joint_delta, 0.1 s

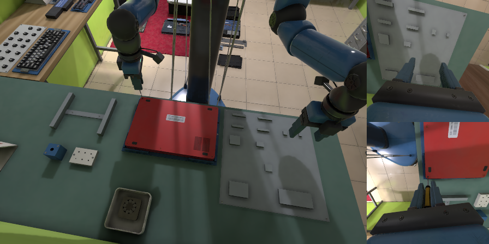R joints -1 -14 119 0 -104 82, 345 -210 108, 0 0 -100, 99 16 0, 18. L joints 17 9 98 0 -108 -17, 473 337 136, 0 1 -100, 0 100 1, 63. Torso joints 788. Base. Camera 789 14 633, -51 -7 -86, -16 99 2

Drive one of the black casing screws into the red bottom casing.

R501501500503497227483 B500500500
